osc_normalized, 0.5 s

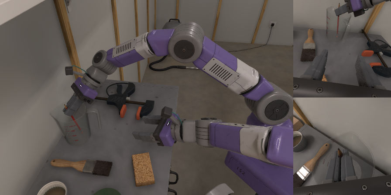R 548 -603 144, 77 0 -64, 0 -100 0, 6. L 377 -374 151, 44 -82 -37, -87 -49 6, 60. Camera 631 32 685, -43 -63 -65, -82 57 -2

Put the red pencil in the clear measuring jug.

[-0.013, 0.006, 0.034, 0.000, 0.000, 0.000, 0.57, 0.000, 0.000, 0.000, 0.000, 0.000, 0.000, -0.28]
